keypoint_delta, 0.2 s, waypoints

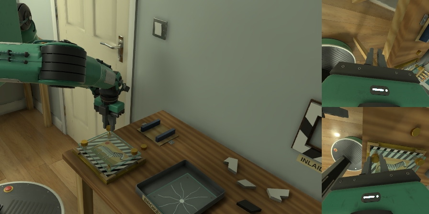R -147 650 947, 0 100 1, 90 1 -44, 24. L -164 750 1111, 36 86 -36, 61 -51 -60, 13. Base. Camera 1529, 5 49 87, 100 -10 0

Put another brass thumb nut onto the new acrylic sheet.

R500503500521501489479500510 L500500500 B500500500
